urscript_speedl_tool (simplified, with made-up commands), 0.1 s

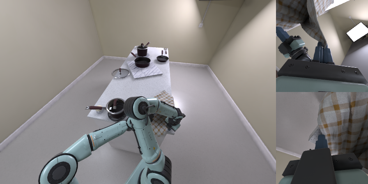R 251 709 323, 8 99 7, -61 0 80, 0. L 124 531 376, 74 28 61, -20 -78 60, 5. Camera 1623, 0 69 72, 100 0 0

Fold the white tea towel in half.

right: speedl(in_tool([0.000, 0.000, 0.000, 0.00, 0.00, 0.00]), a=5)
right: rq_move(255)
left: speedl(in_tool([0.017, 0.160, 0.012, 0.05, 0.17, -0.58]), a=5)
left: rq_move(255)
